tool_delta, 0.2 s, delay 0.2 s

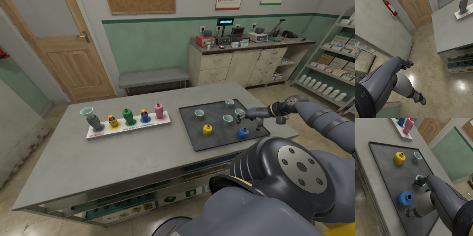R 369 496 437, 0 100 0, -76 0 65, 71, tips 15 4 124, 24 91 126, 6 89 125, -10 40 66, -21 39 59. L -578 285 -183, 0 100 0, 65 0 -76, 96, tips 15 12 123, 21 -106 124, 4 -106 125, -13 -107 122, -28 -104 102. Base. Head -41 45. Camera 580, 0 70 71, 100 0 0

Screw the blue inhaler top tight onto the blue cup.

R503502536500500500486t500508500i500494500m500492500r500500500l500500500 L500500500 B500500500
